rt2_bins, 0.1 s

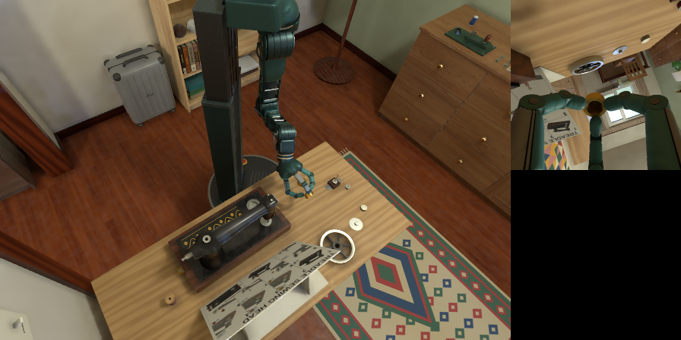R 267 -332 135, 72 -57 -41, 64 30 71, 29, tips 0 -25 136, 19 11 136, -19 11 137. Base. Camera 126 -900 1113, -6 54 -84, 99 16 3

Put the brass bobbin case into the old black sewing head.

0 116 127 125 124 150 145 231 128 128 127 129 128 129 127 127 127 128 128 128
